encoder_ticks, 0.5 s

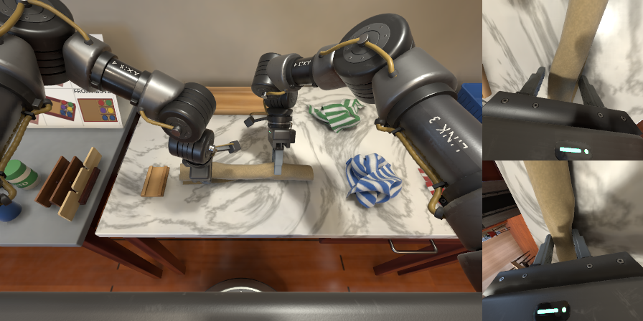R joints 95 -4 -136 60 -72 60 -123, 483 -104 853, -61 1 -79, 79 -1 -61, 36. L joints 100 9 -119 118 -67 -22 107, 478 98 855, 32 0 -95, -95 0 -32, 66. Torso joints 707. Base. Head 0 54. Camera 123 0 1393, 58 0 -81, 0 -100 0
3129,1997,505,2732,1231,2735,646,36,3182,2154,699,3392,1288,1798,3260,66,707,0,0,2048,2049,2667

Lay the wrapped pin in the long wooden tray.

3130,1997,505,2732,1231,2735,646,33,3178,2150,694,3396,1286,1778,3269,62,707,0,0,2048,2050,2667
